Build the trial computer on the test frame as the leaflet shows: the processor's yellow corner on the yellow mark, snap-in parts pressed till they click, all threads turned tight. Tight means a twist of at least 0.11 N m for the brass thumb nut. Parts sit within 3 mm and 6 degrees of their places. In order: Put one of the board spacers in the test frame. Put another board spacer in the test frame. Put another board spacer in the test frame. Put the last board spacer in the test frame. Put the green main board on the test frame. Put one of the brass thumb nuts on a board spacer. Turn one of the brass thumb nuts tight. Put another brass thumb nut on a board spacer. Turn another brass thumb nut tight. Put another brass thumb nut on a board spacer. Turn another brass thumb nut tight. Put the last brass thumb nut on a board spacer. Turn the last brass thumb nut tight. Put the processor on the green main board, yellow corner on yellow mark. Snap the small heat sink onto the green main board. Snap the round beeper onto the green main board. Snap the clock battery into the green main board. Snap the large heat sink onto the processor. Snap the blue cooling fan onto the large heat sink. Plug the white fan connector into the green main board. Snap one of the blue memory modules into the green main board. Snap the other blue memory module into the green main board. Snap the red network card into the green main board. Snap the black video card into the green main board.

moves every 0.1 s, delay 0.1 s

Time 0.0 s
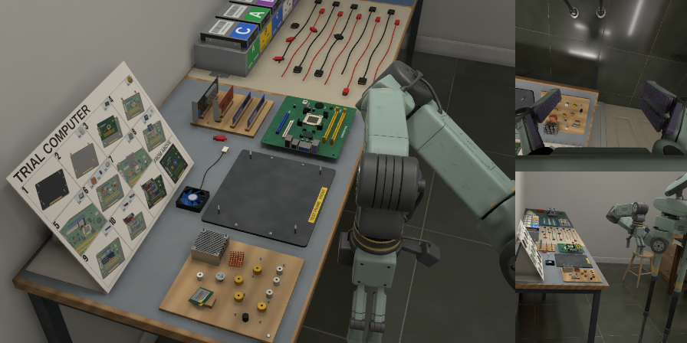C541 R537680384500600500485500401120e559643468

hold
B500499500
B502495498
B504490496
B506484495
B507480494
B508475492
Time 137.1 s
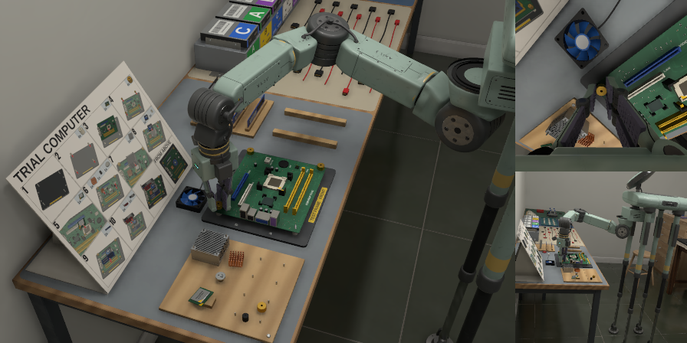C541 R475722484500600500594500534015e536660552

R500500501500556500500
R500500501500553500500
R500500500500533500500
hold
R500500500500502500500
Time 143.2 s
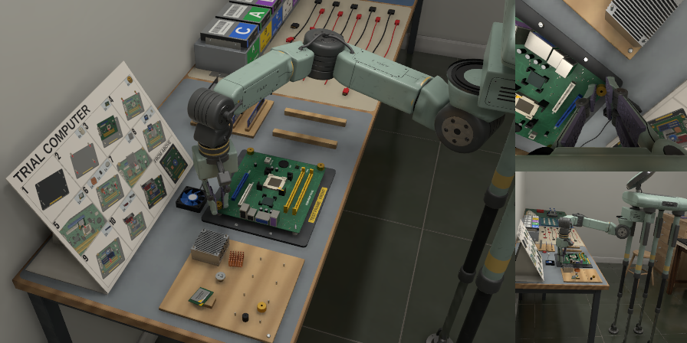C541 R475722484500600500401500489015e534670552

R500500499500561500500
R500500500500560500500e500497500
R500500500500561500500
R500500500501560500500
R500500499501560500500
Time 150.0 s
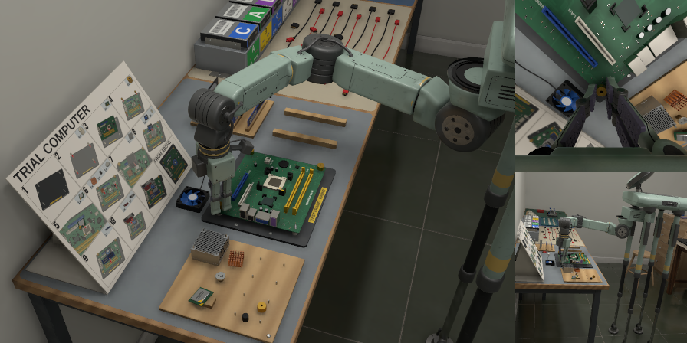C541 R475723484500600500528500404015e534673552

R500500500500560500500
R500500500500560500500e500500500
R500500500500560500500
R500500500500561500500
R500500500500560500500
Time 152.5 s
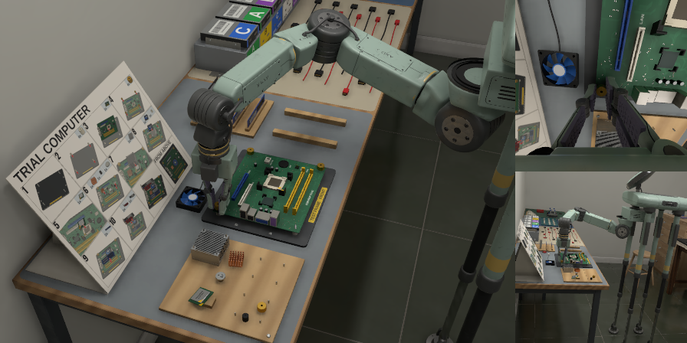C541 R475723484500600500594500466015e536658552

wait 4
R500499499
hold
hold
R500499499500500500510
R500499499500500500508
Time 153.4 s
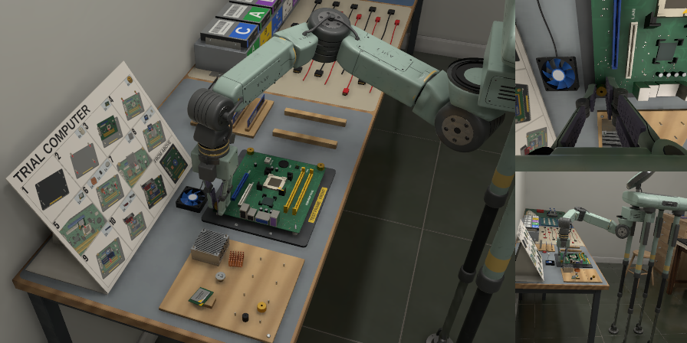C541 R475723484500600500593500464017e536658551

hold
hold
R500500501500487500500
R500500500500464500500
R500500500500447500500
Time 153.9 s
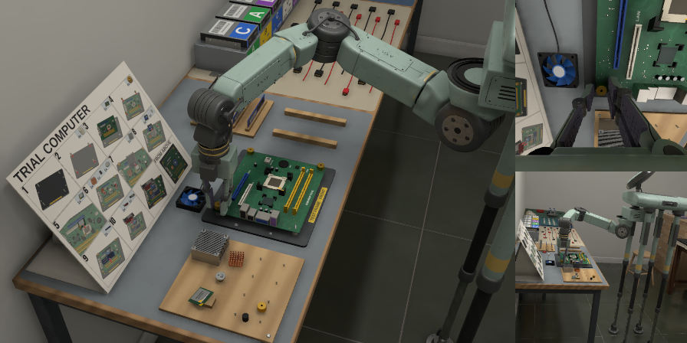C541 R475722484500600500599500487024e536659551

R500500500500440500500e498513502
R500500500500440500500
R500501500500441500500
R501500499500440500500
R501500499500440500500
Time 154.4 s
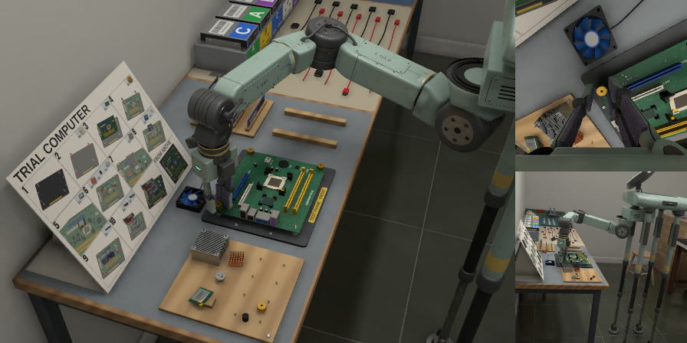C541 R475722484500600500558500581024e535664552

R500500500500439500500
R500500500500439500500
R500500500500440500500
R500500500500439500500
R500500500500439500500
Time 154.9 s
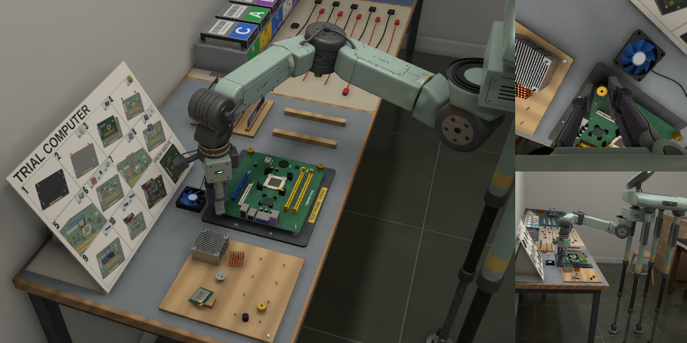C541 R475722484500600500453500588024e535667552

R501500500500440500500
R501500500500440500500e498508499
R500500500500439500500
R500500500500439500500
R500500501500439500500
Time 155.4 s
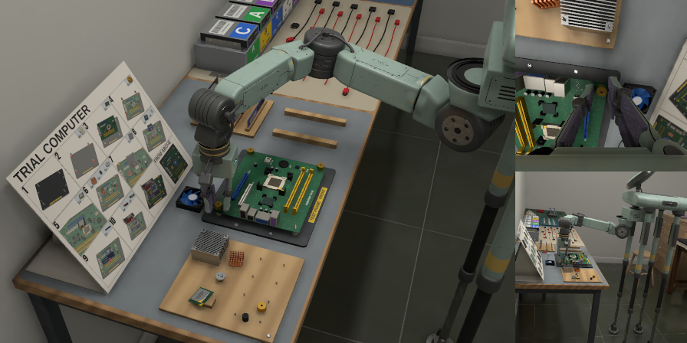C541 R476722484500600500400500499024e534670553

R500500501500439499500
R500500500500441499500
R500500500500440500500
R499500500500440500500
R499500501500440500500
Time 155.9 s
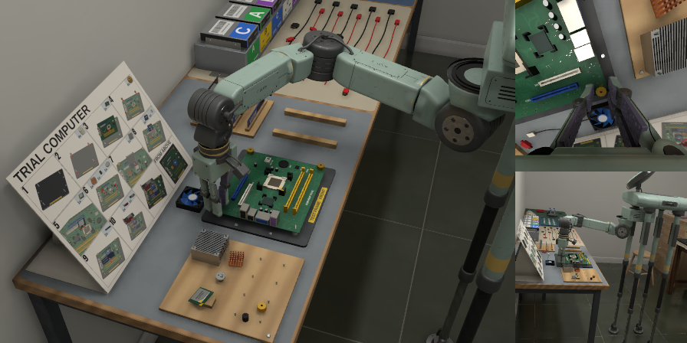C541 R475722484500600500455500411024e534672552

R500500500500439500500
R500500500500440500500e499505499
R500500500500439500500
R499501500500452500500
R500500500500477500500
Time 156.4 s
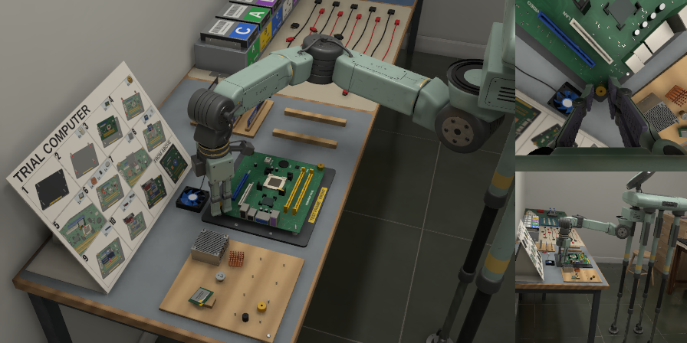C541 R475722484500600500554500416024e534673552

hold
hold
hold
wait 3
R500501500
hold
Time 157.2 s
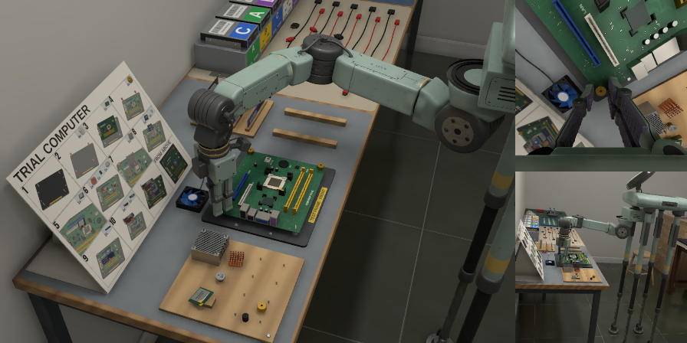C541 R475723484500600500559500419024e534674552

hold
hold
R500500500500500500477
hold
hold
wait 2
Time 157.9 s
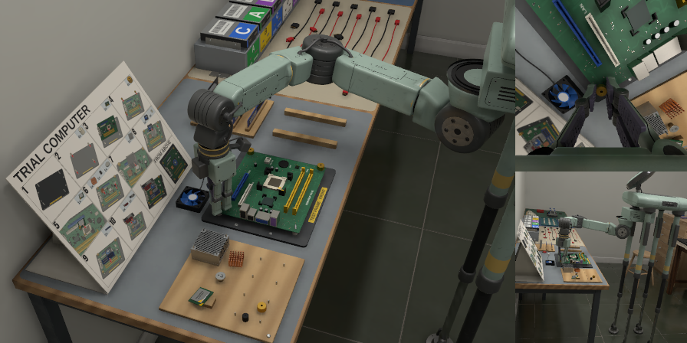C541 R475723484500600500558500419016e534674552

hold
hold
hold
R500499500500513500500
R500499500500536500500
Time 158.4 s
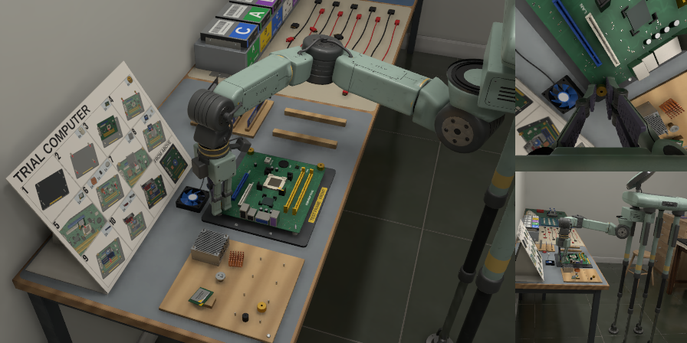C541 R475723484500600500557500418015e534673552

R501499500500553500500
R501499499500558500500e499500499
R501499499500560500500
R501499499500561501500
R500499499500560501500
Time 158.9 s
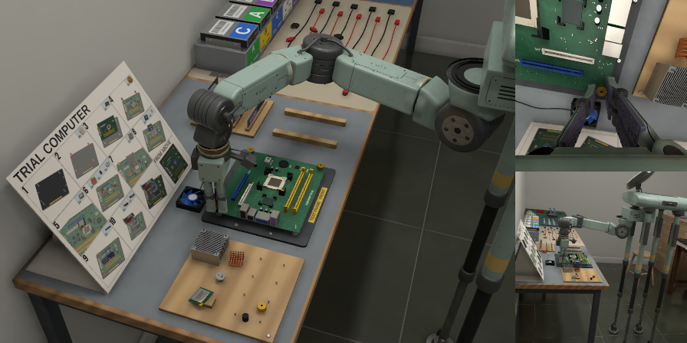C541 R475723485500600500464500407015e534672552

R500499499500560500500
R500499499500560500500
R500500499500559500500
R500500499500560500500
R500499499500560500500e500499500
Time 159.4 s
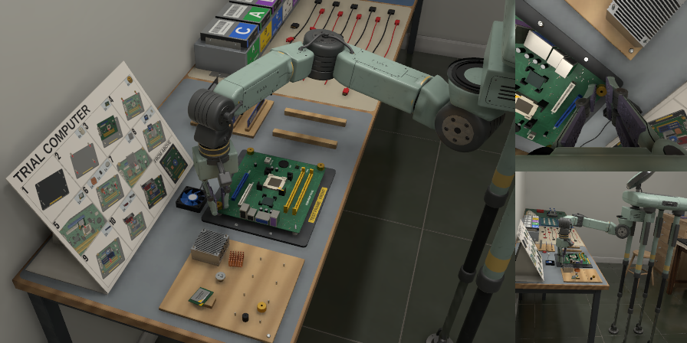C541 R476723484500600500401500490015e534670553

R500499499500559500500
R500500499500561500500
R500500499501561500500
R500499499501561500500
R500499499500559500500
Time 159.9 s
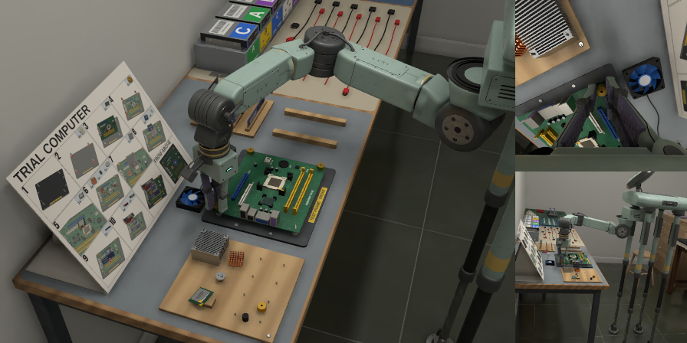C541 R475723484500600500446500584015e534668552

R500500500500559501500
R500500500500560501500
R500499500500560500500
R500499500500562500500e500494498
R500500500500561500500
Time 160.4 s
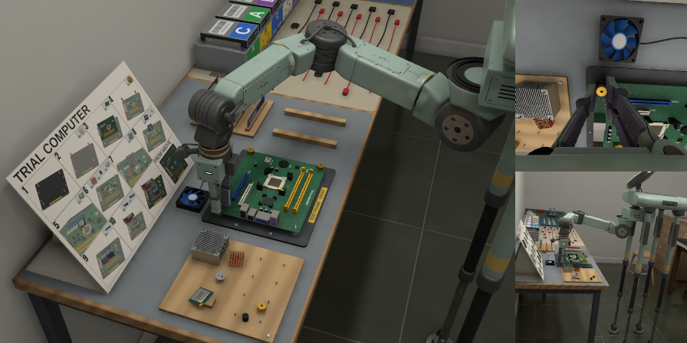C541 R475723484500600500549501587015e535664552

R500499500500561500500
R500499500500561500500
R500499500500561500500e500493498
R500499500500560500500
R500499500500547500500
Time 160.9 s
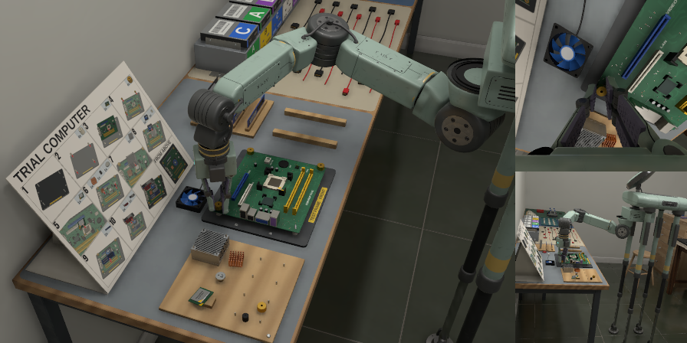C541 R475723484500600500600500496015e536660552

R500499500500525500500
hold
hold
hold
hold
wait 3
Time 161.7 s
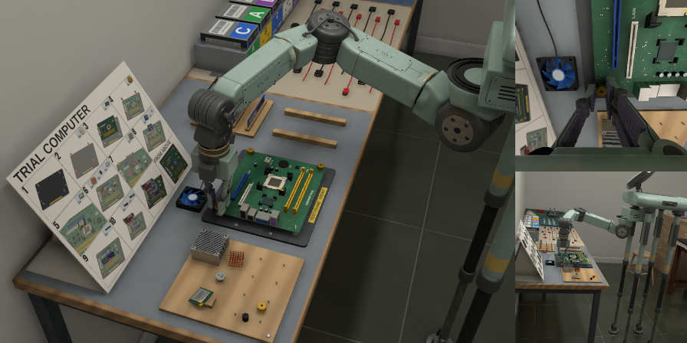C541 R475723484500600500593500464015e536659552

R500499499500500500510
R500499499500500500508
hold
hold
R500500501500487500500
R500500500500465500500
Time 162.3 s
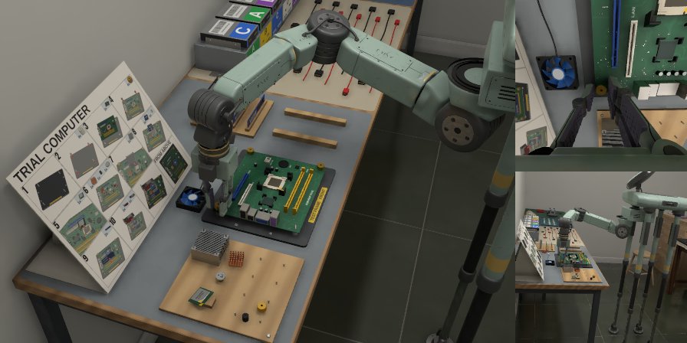C541 R475723484500600500594500466023e536659552

R500500500500448500500
R500500500500442500500
R500500500500442500500
R501500500500441500500
R501500500500442500500e498509500
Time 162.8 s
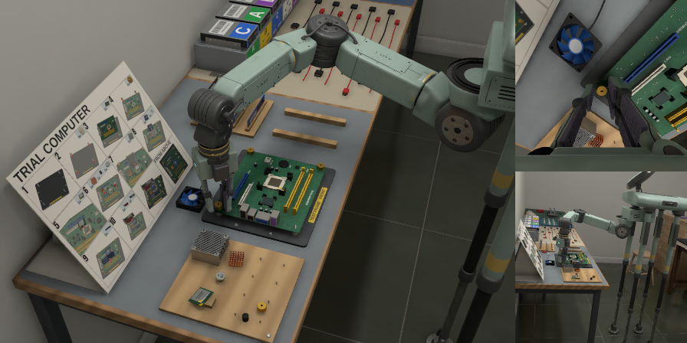C541 R475722484500600499582500557023e535663552

R500500500500442500500
R500500499500441500500
R500500499500441500500
R500500500500440500500
R500500501500441500500
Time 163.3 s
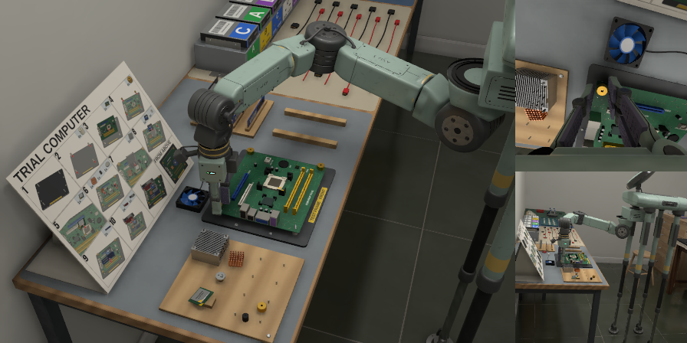C541 R475722484500600500491500600023e535667552

R501500501500441500500
R501500500500442500500e498508499
R500500500500441500500
R500501500500441500500
R500500500500442500500
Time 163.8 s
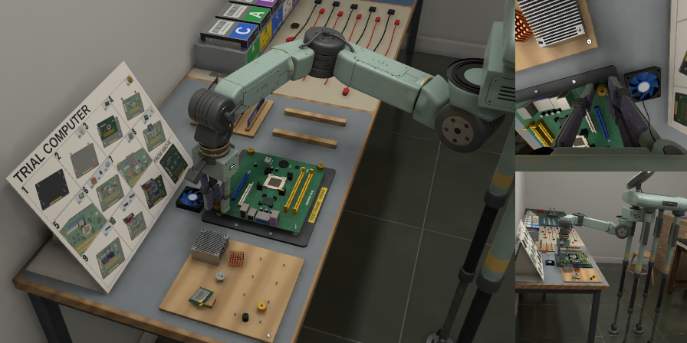C541 R475722484500600500408500539023e534670552

R500500500500442500500
R500500500500454500500
R500500500500476500500
hold
R500500500
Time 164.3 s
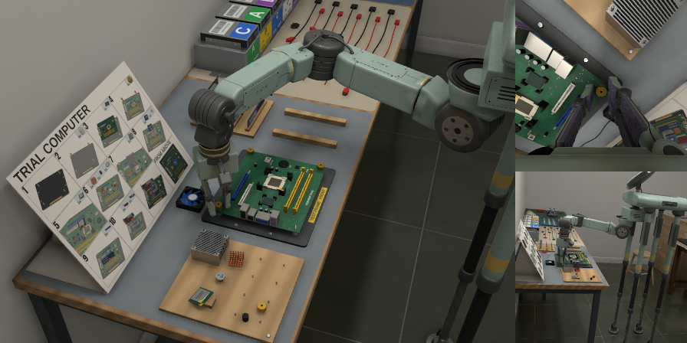C541 R476723484500600500406500467023e534671552

hold
hold
hold
R500501500
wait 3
R500500500500500500477
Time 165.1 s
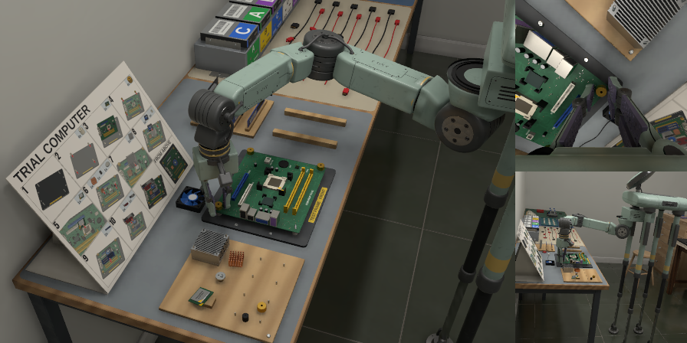C541 R476723484500600500406500467023e534671553

hold
hold
hold
hold
hold
